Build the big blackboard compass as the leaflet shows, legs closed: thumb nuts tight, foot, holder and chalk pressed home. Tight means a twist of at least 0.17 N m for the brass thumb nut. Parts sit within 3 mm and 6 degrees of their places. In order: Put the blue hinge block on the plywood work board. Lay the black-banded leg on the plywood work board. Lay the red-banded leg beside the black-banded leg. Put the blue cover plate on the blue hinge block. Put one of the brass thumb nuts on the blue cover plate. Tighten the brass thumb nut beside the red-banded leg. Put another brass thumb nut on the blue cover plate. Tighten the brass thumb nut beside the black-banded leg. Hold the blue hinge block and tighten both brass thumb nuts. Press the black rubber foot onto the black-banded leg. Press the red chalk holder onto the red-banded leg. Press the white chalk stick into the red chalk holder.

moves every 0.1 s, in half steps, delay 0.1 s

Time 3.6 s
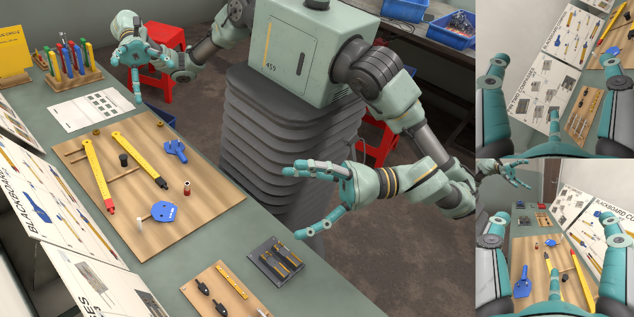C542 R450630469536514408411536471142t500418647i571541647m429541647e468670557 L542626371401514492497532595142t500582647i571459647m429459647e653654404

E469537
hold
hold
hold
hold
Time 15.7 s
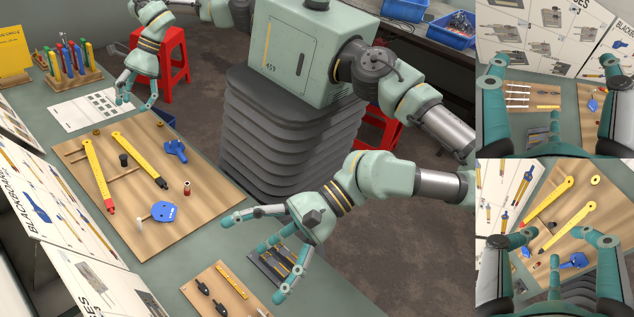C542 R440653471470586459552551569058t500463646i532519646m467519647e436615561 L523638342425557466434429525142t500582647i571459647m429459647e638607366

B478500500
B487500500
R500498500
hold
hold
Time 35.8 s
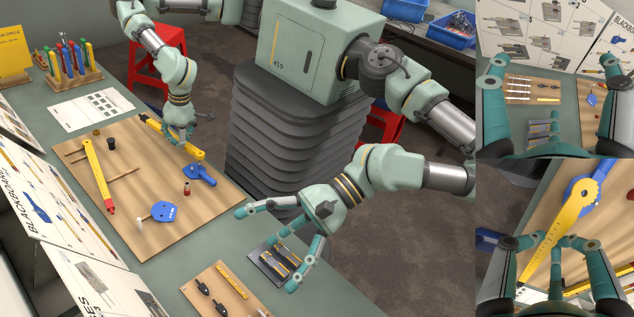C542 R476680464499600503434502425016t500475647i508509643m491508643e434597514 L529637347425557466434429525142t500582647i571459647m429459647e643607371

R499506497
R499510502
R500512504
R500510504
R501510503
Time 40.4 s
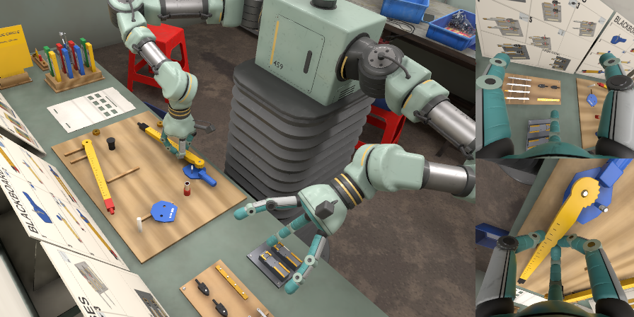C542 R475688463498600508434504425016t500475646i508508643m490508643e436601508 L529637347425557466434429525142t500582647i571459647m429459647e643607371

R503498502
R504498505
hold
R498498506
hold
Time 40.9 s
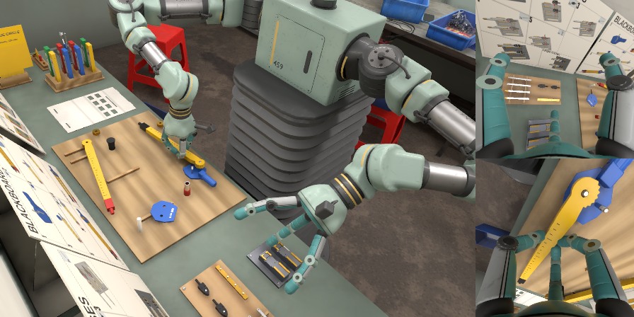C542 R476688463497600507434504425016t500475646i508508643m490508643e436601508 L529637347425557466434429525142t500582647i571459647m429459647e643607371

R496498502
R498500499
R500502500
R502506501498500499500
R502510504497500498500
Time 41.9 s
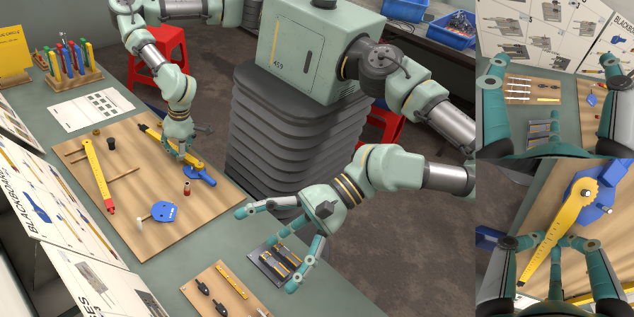C542 R475690463499600506434503425017t500475646i509508643m490508643e435603510 L529637347425557466434429525142t500582647i571459647m429459647e643607371

Rt500514494i499496499m502495498
Rt500502499i500499500m500499500
R501498503t500499500i501500500m499500500
Rt500497500i503500500m497500500
Rt500497500i504501500m496501500
Rt500494500i510504501m490504501
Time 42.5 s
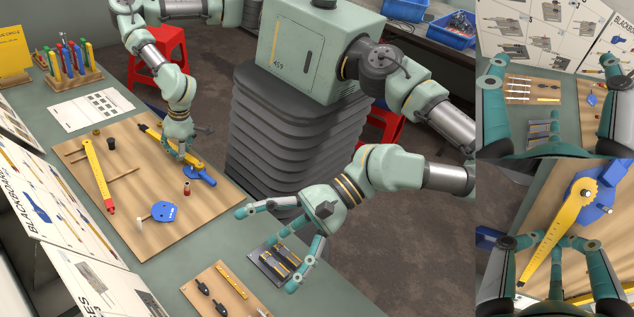C542 R475690463499600506434503425020t500473647i509510643m490509643e435603510 L529637347425557466434429525142t500582647i571459647m429459647e643607371

Ri514505503m487505503
Rt500499500m489504503
Rt500502500i508502502m493503502
Ri504501501m496501501
R501494503
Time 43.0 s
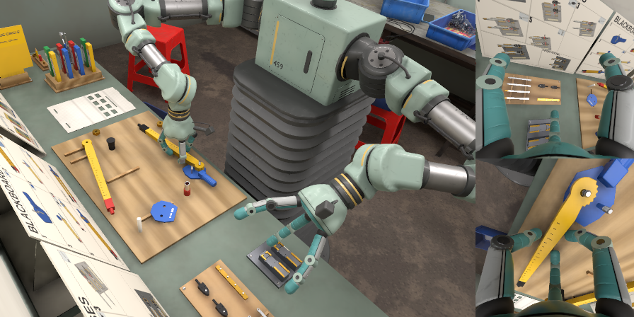C542 R475690463499600506434504425041t500469647i524514646m476515646e435603510 L529637347425557466434429525142t500582647i571459647m429459647e643607371

R501486503
R501468503
R499442502i501500500
R496422500500508500500
R487418499500524500500
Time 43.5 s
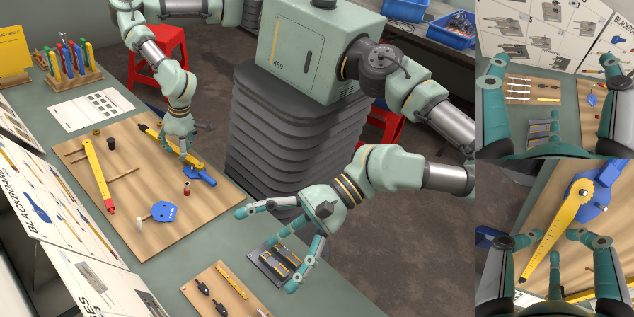C542 R475686463499600506434503425043t500470647i525515646m475515647e435601510 L529637347425557466434429525142t500582647i571459647m429459647e643607371

R473430497499548502500
R458456495498572503500
R446476492498592506500
R440492490498604506500
R436496488498608506500
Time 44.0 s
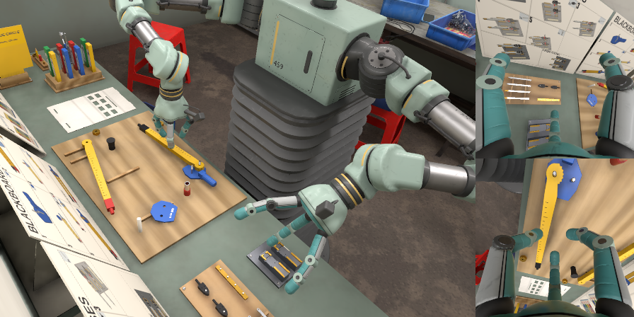C542 R469674462499600505412502452043t500470647i526515646m475515647e434594516 L529637347425557466434429525142t500582647i571459647m429459647e643607371

R436498488497610505500
R436498488497610505500
R435498490497610505500
R436498488498608506500
R437498491498608506500
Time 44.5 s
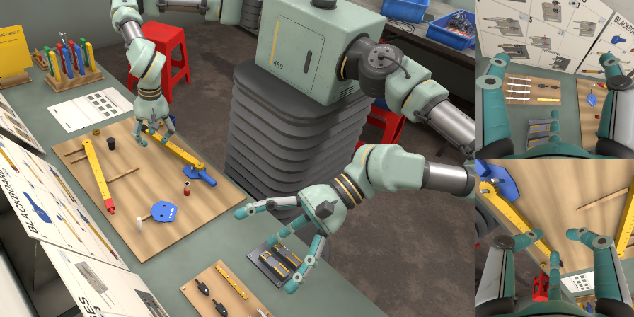C542 R456673459499600504404498529043t500470647i526515646m475515647e433598521 L529637347425557466434429525142t500582647i571459647m429459647e643607371

R438498489497608505500
R438498489497610505500
R436498488497610505500
R436498488497610505500
R436498488497610505500
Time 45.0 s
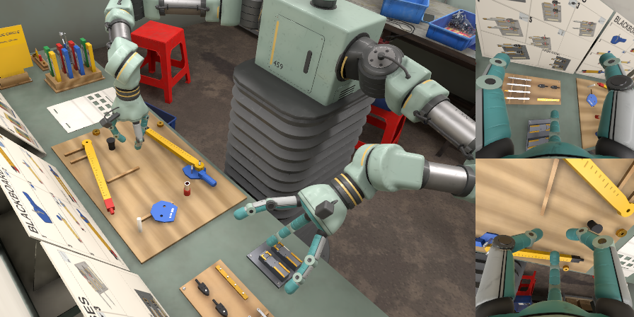C542 R441673456499600504461496592043t500470647i526515646m475515647e433603523 L529637347425557466434429525142t500582647i571459647m429459647e643607371

R438496489497608505500
R438498489497608505500
R436496488497608505500
R436498488498610503500
R438498489498608503500
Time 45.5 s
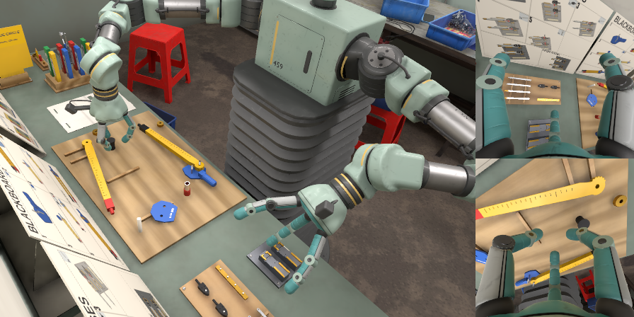C542 R428673453499600503538498593043t500470647i526515646m475515647e433607521 L529637347425557466434429525142t500582647i571459647m429459647e643607371

R443502490498602503500
R452508493498586503500
R465514495498564503500
R479516499499538502500
R490514501499518502500
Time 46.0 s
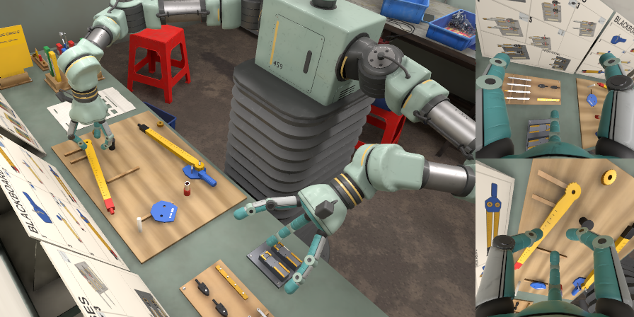C542 R417675451499600502586500552043t500470647i526515646m475515647e434610518 L529637347425557466434429525142t500582647i571459647m429459647e643607371

hold
hold
hold
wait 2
R502506501
R503518499502498501500
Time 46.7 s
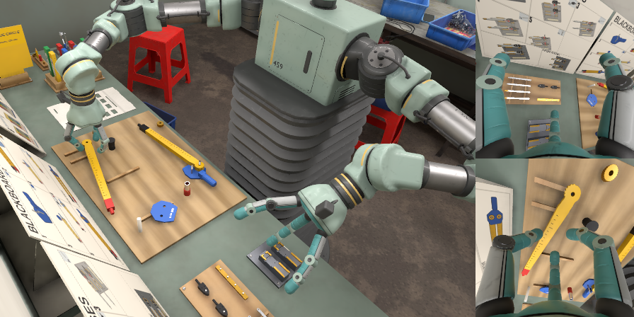C542 R417677451498600502588500547043t500470647i526515646m475515647e434611518 L529637347425557466434429525142t500582647i571459647m429459647e643607371

R504536498
R504546498
R503550499502500501500
R500546500
R501534503
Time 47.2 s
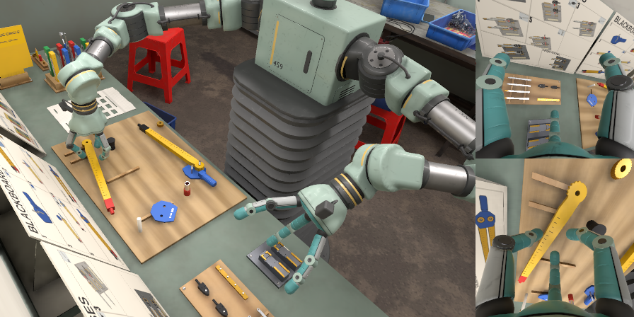C542 R417684450498600503588500548043t500470647i526515646m475515647e435615516 L529637347425557466434429525142t500582647i571459647m429459647e643607371

R501520503
R501508503
hold
hold
hold
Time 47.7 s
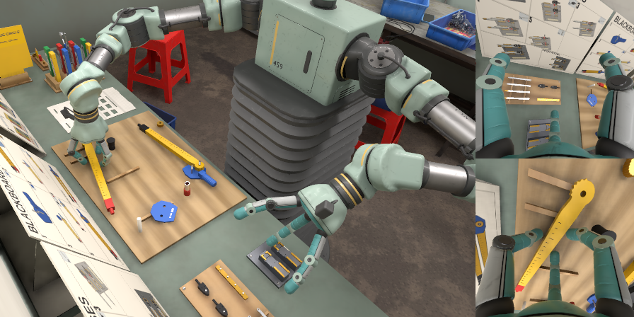C542 R417689450498600504588500548043t500470647i526515646m475515647e436618515 L529637347425557466434429525142t500582647i571459647m429459647e643607371

Rt500505500i497498500m503498500
Rt500509500i493496500m507496500
Rt500505498i494497498m507496498
Rt500503500i498499500m502499500
Rt500501500i496498500
Rt500499501i498498501
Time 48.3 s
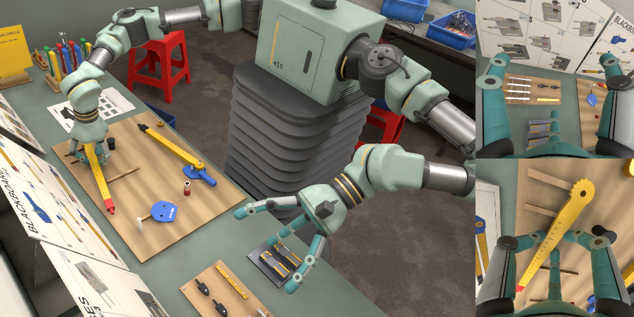C542 R417689450498600504588500548032t500475647i521512646m480512646e436618515 L529637347425557466434429525142t500582647i571459647m429459647e643607371

Rt500499500i496497500
Rt500506498i495497498m505497498
Rt500513495i487492493m514492494
Rt500520492i480488488m521488489
Rt500519491i481487488m518488489
R501490503t500521491i487487491m513488492
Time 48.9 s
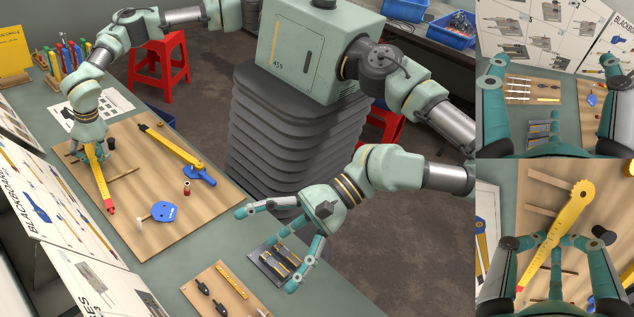C542 R417689450498600504588500548018t500477646i510511643m490510643e436618515 L529637347425557466434429525142t500582647i571459647m429459647e643607371

R501478503t500519491i494487494m506488494
R502452504500498500500i497487496m504487496
R505430503500494500500t500518492i498486496m503487496e494468501
R512420503500478500500i499486497m502487496
R521428504499458497500i500486497
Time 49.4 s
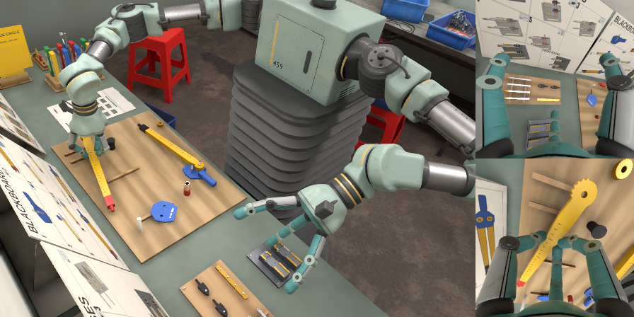C542 R417681450497600504587500550016t500477647i507510642m492510643e435614516 L529637347425557466434429525142t500582647i571459647m429459647e643607371

R535452505499432497500t500518492i501487497m500488496
R545474507500412496500t500517492i503487498m499488497
R552490507502398497500i504488499m498489498
R554494508502392497500t500517493i505488499m497489499
R554496508502390497500
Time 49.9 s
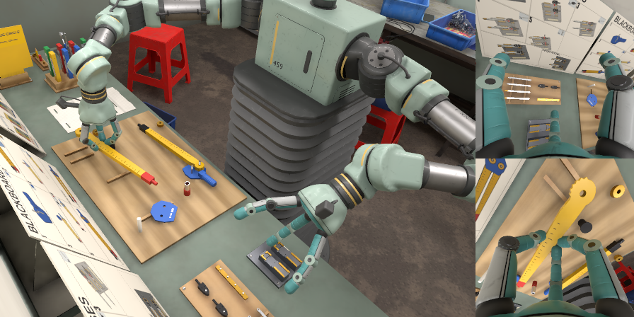C542 R426674451497600503541499591017t500476647i508509643m491509643e434607519 L529637347425557466434429525142t500582647i571459647m429459647e643607371

R554498508500390496500t500518492m497488498
R554498508500390496500
R554498508500390496500t500517492i505490499m496489498
R554498508502390497500
R554496508502390497500
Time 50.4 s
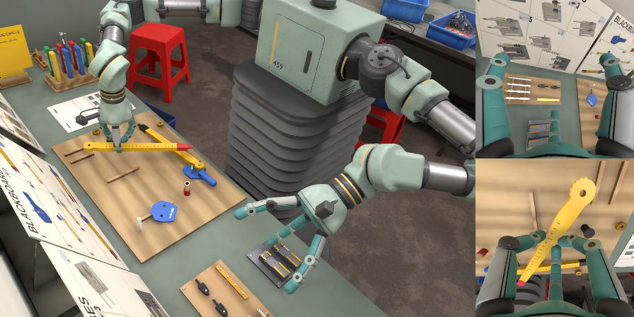C542 R436674452498600502471498596017t500475647i509509643m490509643e433604520 L529637347425557466434429525142t500582647i571459647m429459647e643607371

R555498506502390497500t500518492i504489499m497489498
R554496508499388497500t500520491i503488498m499487497
R554498508500390496500t500521490i502487498
R554496508499390497500i503487498
R554498508501390498500
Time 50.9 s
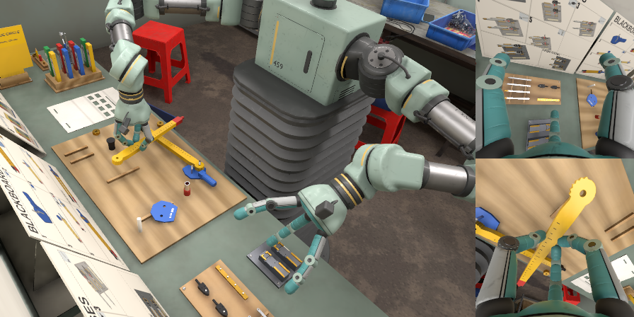C542 R447674453498600501411498546017t500476647i509509643m490509643e433600520 L529637347425557466434429525142t500582647i571459647m429459647e643607371

R555498506499390497500
R554498508501390498500
R554498508501390498500
R554496508501390498500t500520491m498487498
R554498508501390498500
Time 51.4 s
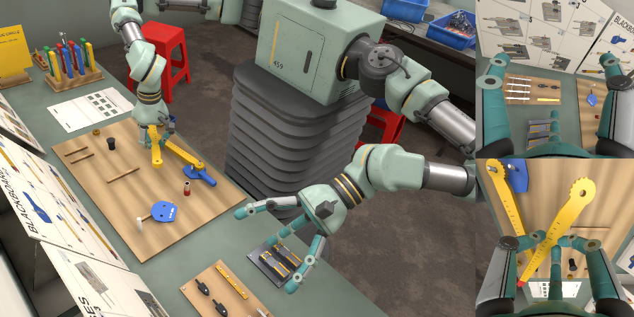C542 R459674454499600500405499468017t500476647i509509643m490509643e434596517 L529637347425557466434429525142t500582647i571459647m429459647e643607371

R550502508499398497500
R545508507499408497500i504488499
R535518505501432498500
R523526505500454500500t500519492i504489499m497488498
R510528504500478500500m496489498
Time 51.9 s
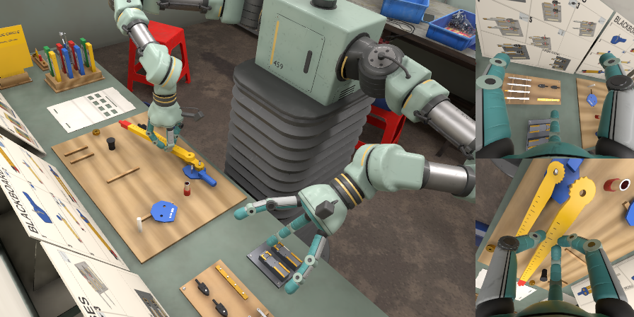C542 R468676454500600500445500417017t500476647i509509643m491508644e435593512 L529637347425557466434429525142t500582647i571459647m429459647e643607371

R505524503500490500500t500518492i504490499
hold
R501504503
hold
hold
hold
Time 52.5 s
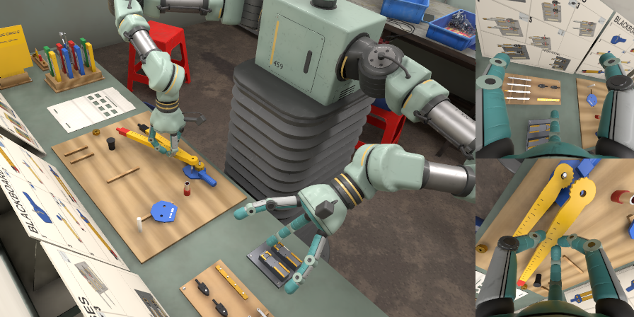C542 R469680455500600500451500413017t500475647i509509643m490508643e435595510 L529637347425557466434429525142t500582647i571459647m429459647e643607371

R500496500503500502500
R498492496510500506500
R499494494515500507500
R498500496
R500508500
R501512503502500501500
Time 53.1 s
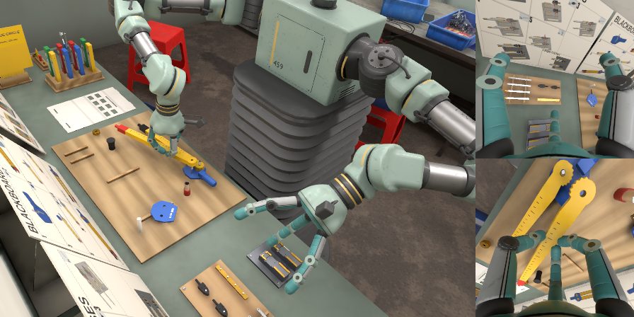C542 R468680454497600507450504413017t500475647i509509643m490508643e437593505 L529637347425557466434429525142t500582647i571459647m429459647e643607371

R500512504
R500512504
R501510503
R502512501
R501512503e500516496
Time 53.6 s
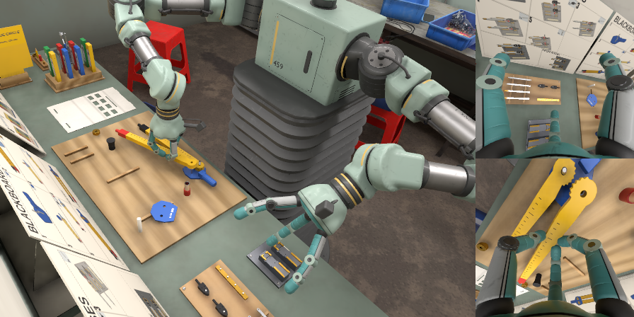C542 R468683454497600507450505413017t500475647i509509643m490508643e437595504 L529637347425557466434429525142t500582647i571459647m429459647e643607371

R501512503e498518499 Le495502497
R501510503
R501512503
R501512503
R499510502
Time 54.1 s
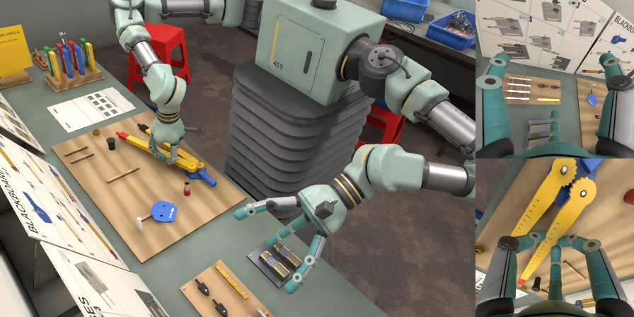C542 R469686454497600507450504413017t500475647i509509643m490508643e437598504 L529637347425557466434429525142t500582647i571459647m429459647e643607371

R499512502
R498512503498500499500
R500512504498500496500
hold
hold
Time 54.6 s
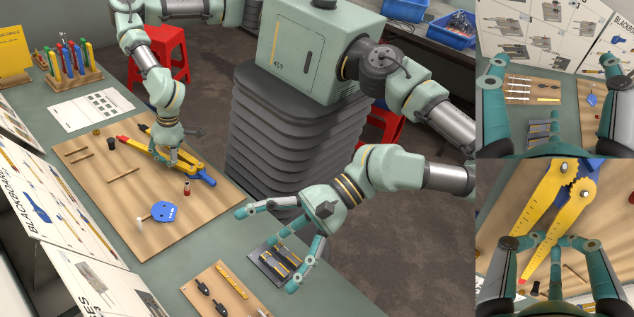C542 R468689454498600506450505413017t500475647i509509643m490508643e436601505 L529637347425557466434429525142t500582647i571459647m429459647e643607371

hold
Ri502491499m499491498
Rt500509497i501497500m500496500
Rt500499500i501500500m499500500
Rt500498500i502501500m498501500
Rt500497500i503501500m497501500
Rt500497499i504501500m496502500
R501498503t500494499i511504501m490504501
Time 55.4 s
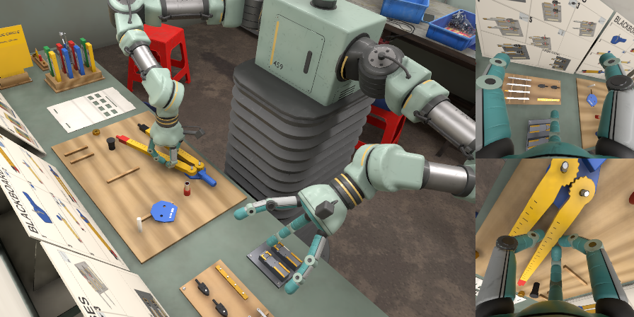C542 R468689454498600506450505413022t500472647i511510644m488510643e436601505 L529637347425557466434429525142t500582647i571459647m429459647e643607371

Rt500497499i512504502m489504502
Rt500500501i511504502m490503502
Rt500502500i507502502m494502502
Rm496501501
R501494503
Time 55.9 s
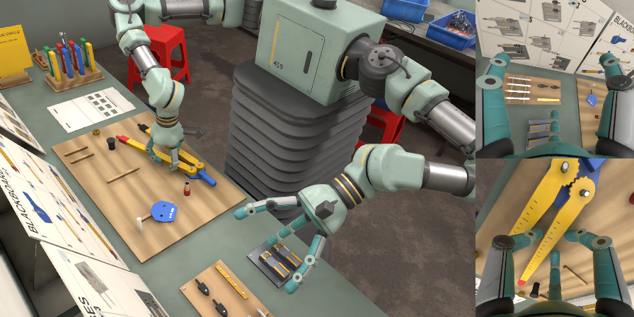C542 R468689454498600506450505413041t500469647i524515646m477514646e436601505 L529637347425557466434429525142t500582647i571459647m429459647e643607371

R501488503
R501474503i501500500
R501456503
R501438503
R501424503
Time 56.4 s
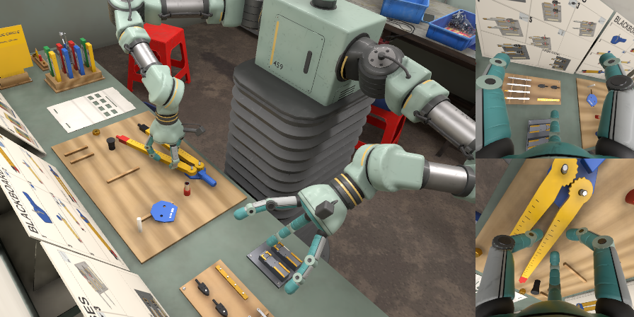C542 R468685454498600506450504413043t500470646i526515646m475515646e436597506 L529637347425557466434429525142t500582647i571459647m429459647e643607371

R501428503
R501442503
R501464503
hold
hold
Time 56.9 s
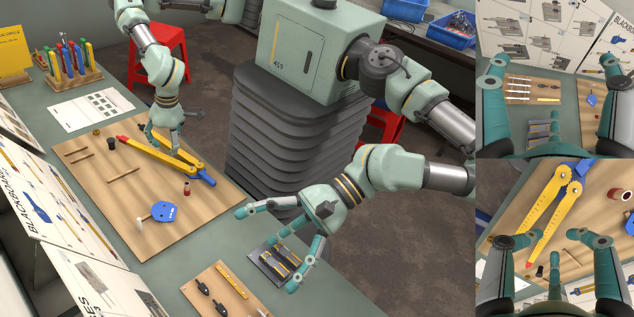C542 R468673454498600506450504413043t500470646i526515646m475515646e436590507 L529637347425557466434429525142t500582647i571459647m429459647e643607371

hold
hold
Rt500496502i503502502m497502502
Rt500483504i515509504m485509504
Rt500468504i530517504m470517504
Rt500457499i537522499m462522499
